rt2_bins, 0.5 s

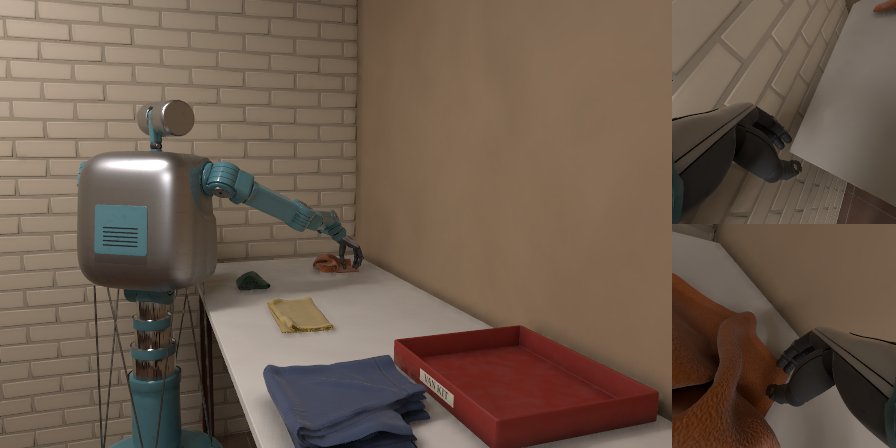R 614 -533 25, 0 0 -100, 67 -74 0, 30, tips 15 24 124, 21 69 126, 4 70 125. L 453 86 152, 0 0 -100, -100 0 0, 30, tips 15 -24 124, 21 -69 126, 4 -70 126. Base. Camera -1611 -1014 520, 96 23 -14, 24 -97 1

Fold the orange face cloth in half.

0 128 128 125 128 128 128 175 128 128 128 128 128 128 128 128 128 128 128 128 128 128 128 174 128 128 128 128 128 128 128 128 128 128 128 128
